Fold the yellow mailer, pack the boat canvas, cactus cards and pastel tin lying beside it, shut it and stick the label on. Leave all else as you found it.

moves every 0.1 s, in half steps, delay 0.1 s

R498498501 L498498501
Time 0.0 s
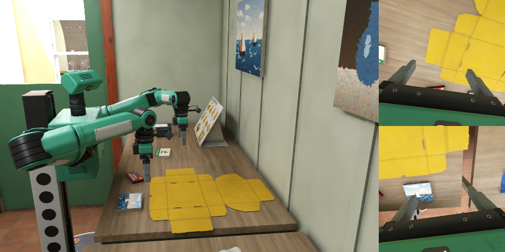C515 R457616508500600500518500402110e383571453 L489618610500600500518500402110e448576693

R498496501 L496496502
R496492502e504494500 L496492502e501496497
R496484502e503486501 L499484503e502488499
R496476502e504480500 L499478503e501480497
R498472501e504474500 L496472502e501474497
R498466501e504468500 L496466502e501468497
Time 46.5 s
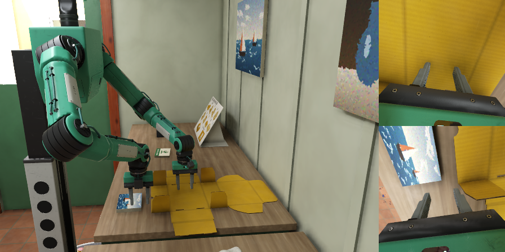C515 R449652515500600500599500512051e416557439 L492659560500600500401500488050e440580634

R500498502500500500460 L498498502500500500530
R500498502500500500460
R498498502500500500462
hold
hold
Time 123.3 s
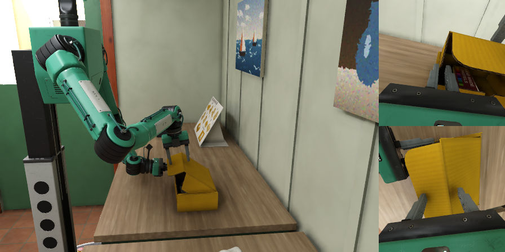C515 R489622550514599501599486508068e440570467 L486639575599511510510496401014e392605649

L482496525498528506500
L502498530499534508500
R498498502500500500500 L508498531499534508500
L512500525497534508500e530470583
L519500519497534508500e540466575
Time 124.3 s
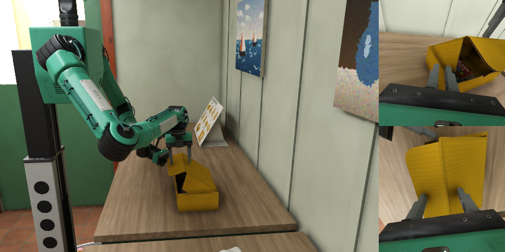C515 R489623550507600501599493511068e442569468 L490639583587524457458490410014e402593684

L544500499499532508500
L528514496500520506500e530486498
R500502500500500498500 L509524493
R506510500501500488500 L496518494
R514518503502500478500
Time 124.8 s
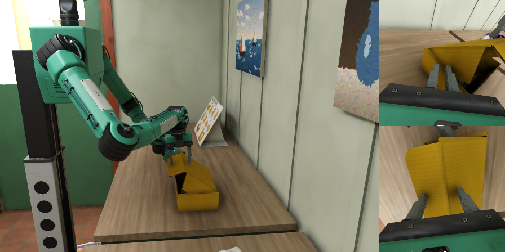C515 R490623550507600501599493511068e442569468 L500642582574529439440486421014e411588686

R522522504502500478500
R528520504503502484500
R532520504502502494500
R530520504500500506500
R524522504499500516500
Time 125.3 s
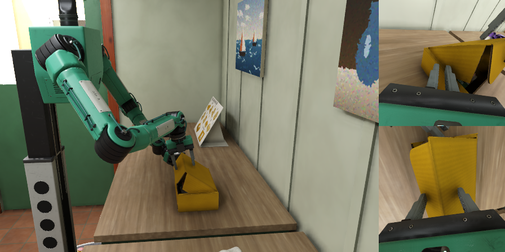C515 R495628551520598502597480510068e440571468 L500642581574528439440486421013e410589685

R512524503499500516500
R500526500500500502500
R486530499501500488500
R476532496501500492500
R472528496500500504500
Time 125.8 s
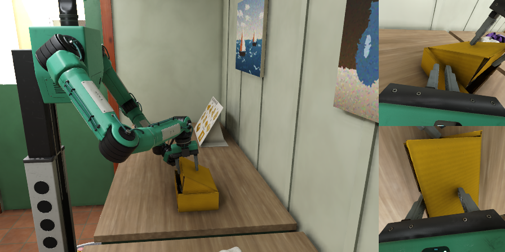C515 R497634551516599502598484510068e441572471 L500642581574528439440486421013e410589685

R478520496
hold
hold
hold
hold
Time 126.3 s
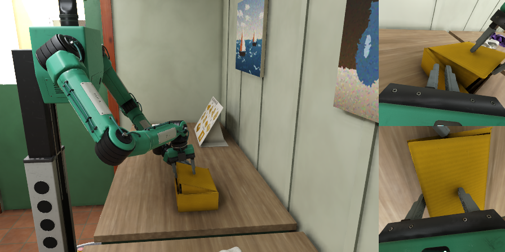C515 R494638551516599502598484510069e439574470 L500642581574528439440486421014e410589685

hold
R482506497500498506527
R472510496
R476522496500500500500
R482536499500500494500 L496502504
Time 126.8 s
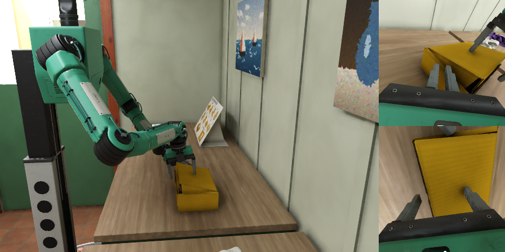C515 R492639550514599502598486511096e437574469 L500642581574528439440486421014e410589685

R488540499501500490500 L490474521
R492532499501500488500 L482446545
R494518500 L473436570502500500500e499446586
R494502500 L461452585504500498500e481446587
R494466498500502504500 L457470595510500497500e463450583
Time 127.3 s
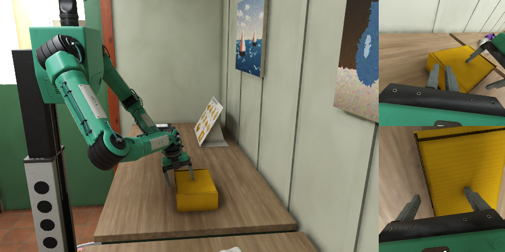C515 R490647550523597503597477511096e433577469 L496633590574529439440487421014e411582697

R498432494499506508500 L454482601517498493500e456450577
R507432483501518508500 L454494603521498492500e455450569
R514456471502530506500 L456500603523498490500e455450561
R517476463502536506500 L456504603525498490500
R519486463504538504500 L456502601527498490500
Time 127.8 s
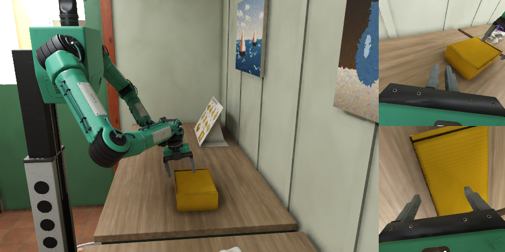C515 R491635547518598501598482498096e435574466 L485630617577534446441503419014e399568718

R519490463504538504500 L456502603527496490500
R519492463504538504500 L456502605527496490500e456446545
R519492463502538504500 L456504603525496490500e461444541
R519492463502538504500 L458504605525498490500
R519492463504536504500 L456502603527498490500
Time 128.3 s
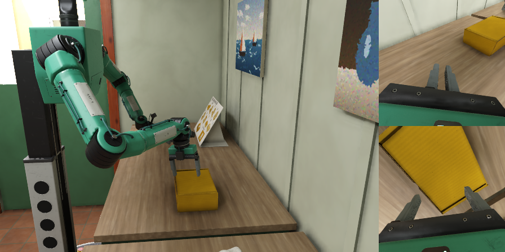C515 R496632537514599498592486463096e433573464 L473631645581539457445528421014e387553731

R517492463504536504500e499492492 L456500603527496490500
R519492461502538504500 L454502603527496490500
R521490464502538502500 L456502603525498492500
R517492465504538504500 L458502603525498492500
R519490463504538504500 L456500605527496490500
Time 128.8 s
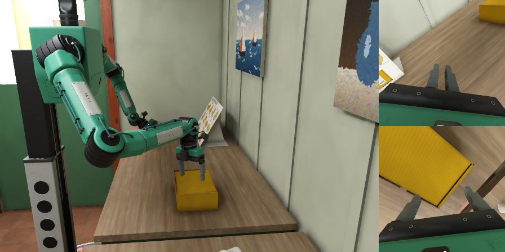C515 R502630528509600497574491434096e432572462 L462631673585541468450550430014e376538738

R519492463504536504500 L456500601527496490500
R519492463502536504500 L456502603527496490500
R519492463502538504500 L456500605527496490500
R519490465504538502500 L456500603525498490500
R519490463504538502500 L456500605525498490500
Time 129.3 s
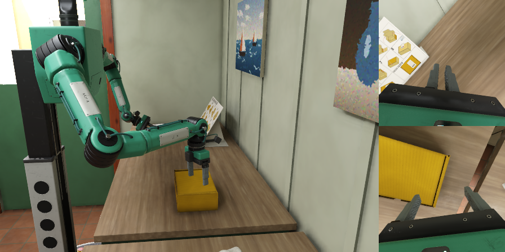C515 R507628518504600497547496412096e432572461 L450632702590540481457570443014e370527741

R517490463502536504500 L456500603527496490500
R519492463502538504500 L456498603527496490500
R519492467504536504500 L456498603527496492500
R510494481502520502500 L456498601527496492500
R503496492500506500500 L456498603527496490500
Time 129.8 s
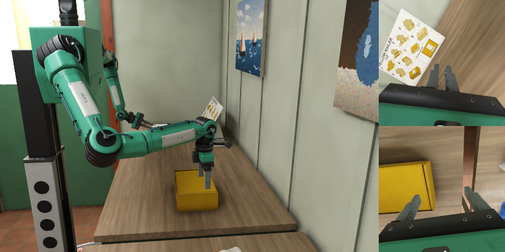C515 R513626509500600500514500401096e432572461 L439632730593535492465585461014e368522742

R498498498 L456498603527496490500
L454500601525496490500
L454498603527496490500
L456498601527496490500e504534494
L458498601527496490500
